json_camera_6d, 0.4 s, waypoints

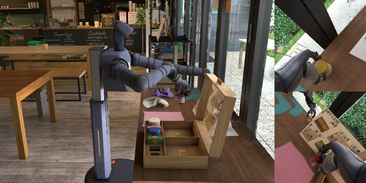R 288 31 1767, 2 96 29, 96 -10 27, 31, tips 15 24 124, 23 70 125, 7 70 125, -10 43 56, -22 42 51. L 625 55 2114, 2 96 29, -96 -7 29, 43, tips 15 -18 124, 24 -76 125, 6 -76 125, -10 -40 60, -21 -40 54. Base. Camera 743, -2 -95 -30
{"right": {"position": [0.288, 0.031, 1.767], "rotation": [-0.289, -0.274, 0.917, 0.957, -0.102, 0.271], "gripper": 0.031, "thumb": [0.015, 0.024, 0.124], "index": [0.023, 0.070, 0.125], "middle": [0.007, 0.070, 0.125], "ring": [-0.010, 0.043, 0.056], "little": [-0.022, 0.042, 0.051]}, "left": {"position": [0.625, 0.055, 2.114], "rotation": [-0.295, 0.287, -0.911, -0.955, -0.071, 0.287], "gripper": 0.043, "thumb": [0.015, -0.018, 0.124], "index": [0.024, -0.076, 0.125], "middle": [0.006, -0.076, 0.125], "ring": [-0.010, -0.040, 0.060], "little": [-0.021, -0.040, 0.054]}, "base": [0.000, 0.000, 0.000]}

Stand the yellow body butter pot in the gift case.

{"right": {"position": [0.287, 0.031, 1.767], "rotation": [-0.301, -0.279, 0.912, 0.953, -0.111, 0.281], "gripper": 0.017, "thumb": [0.015, 0.036, 0.122], "index": [0.022, 0.062, 0.123], "middle": [0.007, 0.065, 0.124], "ring": [-0.010, 0.043, 0.056], "little": [-0.022, 0.042, 0.051]}, "left": {"position": [0.624, 0.025, 2.104], "rotation": [-0.296, 0.287, -0.911, -0.955, -0.071, 0.287], "gripper": 0.028, "thumb": [0.016, -0.031, 0.122], "index": [0.023, -0.068, 0.124], "middle": [0.006, -0.070, 0.124], "ring": [-0.010, -0.041, 0.057], "little": [-0.021, -0.041, 0.052]}, "base": [0.000, 0.000, 0.001]}
